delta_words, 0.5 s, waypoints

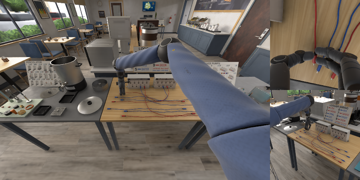R -140 680 755, -4 100 0, 22 1 -98, 2, tips 0 -14 159, 15 9 160, -15 13 161. Base. Camera 710, 0 64 77, 100 0 0

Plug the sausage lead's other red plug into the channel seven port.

R right 46 up 48 near 8 cw 37 tipleft 1 close 2t500516489i500489492m500486492 B500500500
